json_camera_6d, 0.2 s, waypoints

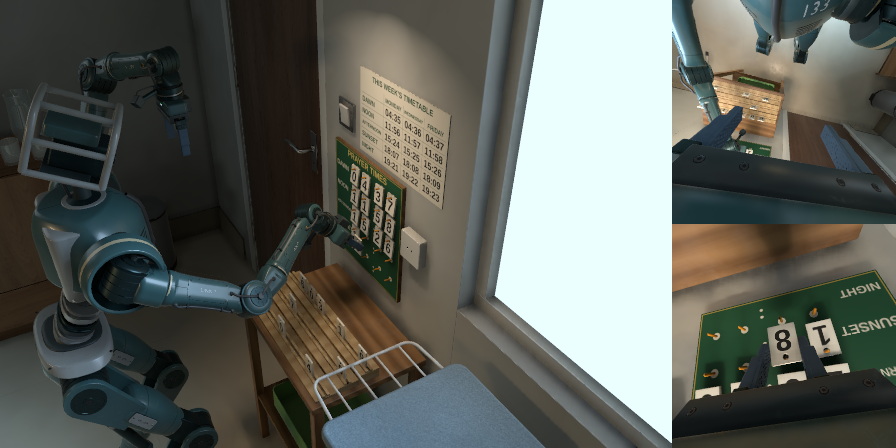R 57 56 1797, 64 39 66, -47 -48 74, 39. L -403 -210 1537, 2 83 55, -50 -47 73, 110. Camera 1930, -2 -83 -55
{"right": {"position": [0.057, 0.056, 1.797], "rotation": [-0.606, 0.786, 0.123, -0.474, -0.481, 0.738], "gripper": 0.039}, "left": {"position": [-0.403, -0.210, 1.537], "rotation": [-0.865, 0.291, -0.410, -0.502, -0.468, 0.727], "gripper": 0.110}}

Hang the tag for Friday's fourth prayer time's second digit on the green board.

{"right": {"position": [0.065, 0.054, 1.800], "rotation": [-0.606, 0.786, 0.124, -0.473, -0.481, 0.738], "gripper": 0.030}, "left": {"position": [-0.403, -0.210, 1.537], "rotation": [-0.865, 0.291, -0.410, -0.502, -0.468, 0.727], "gripper": 0.110}}
